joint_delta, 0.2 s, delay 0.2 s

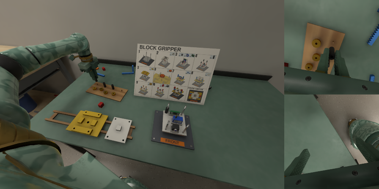R joints 113 78 -76 125 158 -137 15, 387 -350 198, 1 0 -100, -100 5 -1, 110. L joints 107 77 -96 79 125 -107 -42, 489 558 75, 0 0 -100, 98 21 0, 14. Torso joints 230. Base. Head 29 46. Camera 185 39 444, 61 33 -72, 48 -88 0

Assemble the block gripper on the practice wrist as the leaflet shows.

L562512517673570394721486 E500500
